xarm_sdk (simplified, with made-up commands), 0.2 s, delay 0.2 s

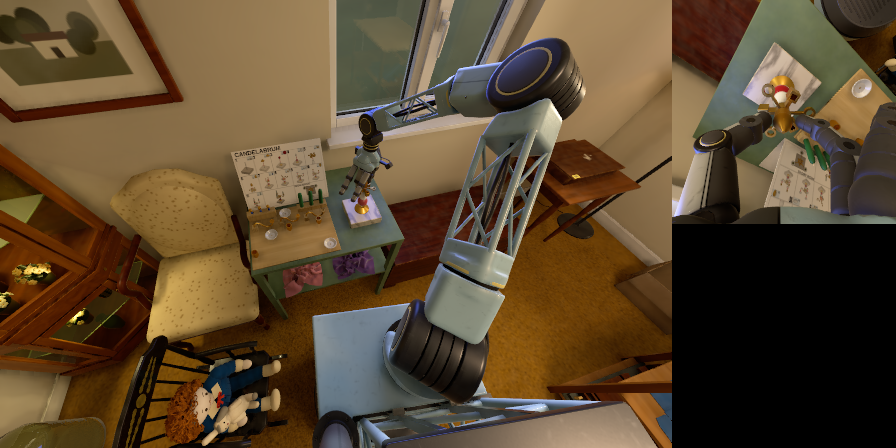R 741 -28 1003, -2 2 -100, -67 74 3, 32, tips 0 -29 176, 30 122 160, 0 26 178, -30 123 159. Base. Head -7 54. Camera 12 194 1741, 58 -7 -81, -13 -99 0
arm.set_servo_cartesian([740.8, -27.5, 1002.8, 178.3, -0.1, -138.0])
arm.set_gripper_position(176)
arm.move_thumb(0.0, -28.7, 175.7)
arm.move_index(30.3, 121.8, 159.6)
arm.move_middle(0.0, 26.2, 177.9)
arm.move_ring(-30.3, 122.9, 158.6)
base.move(0.0, 0.0, 0.0)
head.move(-7.3, 54.5)

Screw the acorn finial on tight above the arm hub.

arm.set_servo_cartesian([741.5, -27.8, 1002.8, 178.3, -0.1, -125.4])
arm.set_gripper_position(121)
arm.move_thumb(0.0, -25.5, 175.7)
arm.move_index(30.3, 124.8, 156.6)
arm.move_middle(0.0, 18.6, 177.9)
arm.move_ring(-30.3, 125.6, 156.1)
